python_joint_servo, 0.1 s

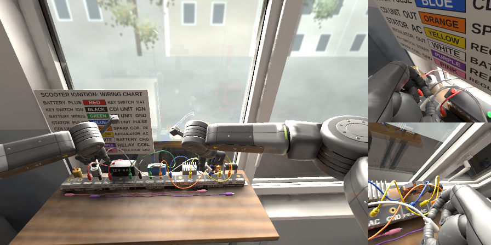R joints 110 20 -105 93 -109 95 -67, 543 -106 146, 0 0 -100, 73 -68 0, 1, tips 17 34 106, 19 57 108, 7 45 65, -10 42 57, -22 42 52. L joints 106 50 -102 99 -124 83 -61, 589 301 159, 31 -17 -93, -49 -87 -1, 1, tips 18 -34 106, 18 -57 108, 6 -45 65, -10 -42 57, -21 -42 52. Torso joints 274. Base. Camera 115 -2 546, 90 -3 -43, -3 -100 0
right.servo_j([1.914, 0.355, -1.833, 1.615, -1.902, 1.660, -1.169])
right.gripper.move(0.001)
right.move_thumb(0.017, 0.034, 0.106)
right.move_index(0.019, 0.057, 0.108)
right.move_middle(0.007, 0.045, 0.065)
right.move_ring(-0.010, 0.042, 0.057)
right.move_little(-0.022, 0.042, 0.052)
left.servo_j([1.857, 0.873, -1.781, 1.735, -2.168, 1.454, -1.058])
left.gripper.move(0.001)
left.move_thumb(0.018, -0.034, 0.106)
left.move_index(0.018, -0.057, 0.108)
left.move_middle(0.006, -0.045, 0.065)
left.move_ring(-0.010, -0.042, 0.057)
left.move_little(-0.021, -0.042, 0.052)
torso.move(0.274)
base.move(0.000, 0.000, 0.000)

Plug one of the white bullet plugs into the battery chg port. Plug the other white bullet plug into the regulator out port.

right.servo_j([1.906, 0.380, -1.820, 1.614, -1.939, 1.634, -1.061])
right.gripper.move(0.000)
right.move_thumb(0.018, 0.037, 0.105)
right.move_index(0.019, 0.054, 0.106)
right.move_ring(-0.010, 0.043, 0.057)
left.servo_j([1.803, 0.878, -1.776, 1.802, -2.294, 1.446, -0.814])
left.gripper.move(0.000)
left.move_thumb(0.018, -0.036, 0.105)
left.move_index(0.019, -0.052, 0.106)
left.move_ring(-0.010, -0.043, 0.057)
left.move_little(-0.021, -0.041, 0.052)
